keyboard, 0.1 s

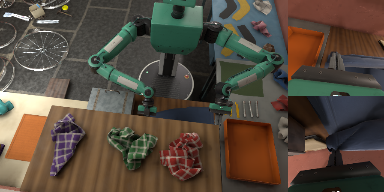R -1 1159 409, -11 59 -80, 99 -1 -14, 2. L 405 1088 385, -12 58 -80, -99 -1 14, 4. Base. Camera 1277, -1 88 47, 100 1 0

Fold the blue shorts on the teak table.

R> d1 f6 w6 x1 L> d1 f10 w10 x1
